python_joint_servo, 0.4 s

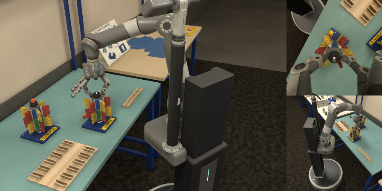R joints 12 13 54 105 -34 80 -43, 446 271 210, 1 0 -100, 41 91 0, 45, tips 0 -36 176, 30 123 159, 0 33 178, -30 125 157. Torso joints 690. Base. Camera -800 831 986, 70 -49 -51, -58 -82 -1
arm.servo_j([0.218, 0.224, 0.948, 1.837, -0.601, 1.391, -0.743])
arm.gripper.move(0.045)
arm.move_thumb(0.000, -0.036, 0.176)
arm.move_index(0.030, 0.123, 0.159)
arm.move_middle(0.000, 0.033, 0.178)
arm.move_ring(-0.030, 0.125, 0.157)
torso.move(0.690)
base.move(0.000, 0.000, 0.000)

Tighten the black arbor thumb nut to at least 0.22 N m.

arm.servo_j([0.330, 0.276, 1.101, 1.835, -0.676, 1.412, -1.503])
arm.gripper.move(0.046)
arm.move_index(0.030, 0.125, 0.157)
arm.move_ring(-0.030, 0.124, 0.158)
